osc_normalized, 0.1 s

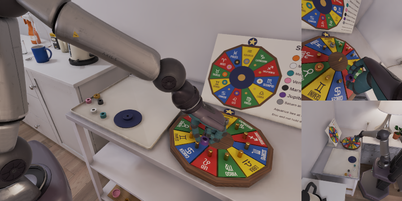R 495 -252 84, -1 0 -100, 71 -70 -1, 20, tips 16 29 124, 24 63 126, 6 65 125, -10 41 59, -21 40 54. Base. Camera 133 -420 462, 56 62 -55, 73 -69 -3

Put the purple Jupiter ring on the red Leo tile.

[0.001, -0.014, -0.027, 0.000, 0.000, 0.000, 0.90, 0.000, 0.000, 0.000, 0.000, 0.000, 0.000, 0.000, 0.000, 0.000, 0.000, 0.000, 0.000, 0.000, 0.000, 0.000, 0.000, 0.000, 0.000]
